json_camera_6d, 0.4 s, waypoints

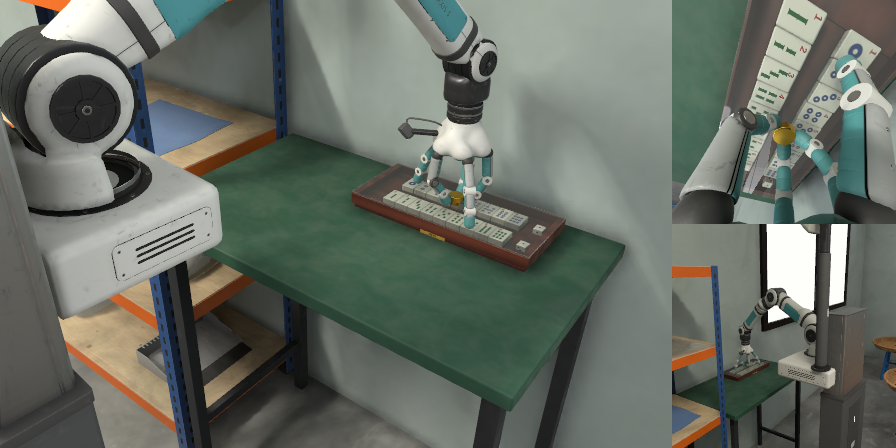R 219 -52 1165, 1 86 51, 92 -20 32, 23, tips 0 -19 146, 89 -29 145, 12 16 146, -11 16 146, -89 -29 145. Base. Camera 612, 1 -85 -52
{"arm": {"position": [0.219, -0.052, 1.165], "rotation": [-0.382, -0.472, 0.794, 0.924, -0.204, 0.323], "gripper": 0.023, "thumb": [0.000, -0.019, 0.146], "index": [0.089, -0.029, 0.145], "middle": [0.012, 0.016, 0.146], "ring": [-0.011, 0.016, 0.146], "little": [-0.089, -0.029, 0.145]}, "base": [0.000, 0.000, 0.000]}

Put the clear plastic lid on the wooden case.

{"arm": {"position": [0.219, -0.051, 1.166], "rotation": [-0.382, -0.472, 0.794, 0.924, -0.203, 0.323], "gripper": 0.027, "thumb": [0.000, -0.021, 0.147], "index": [0.090, -0.029, 0.145], "middle": [0.013, 0.018, 0.147], "ring": [-0.013, 0.017, 0.147], "little": [-0.089, -0.029, 0.145]}, "base": [0.000, 0.000, 0.000]}
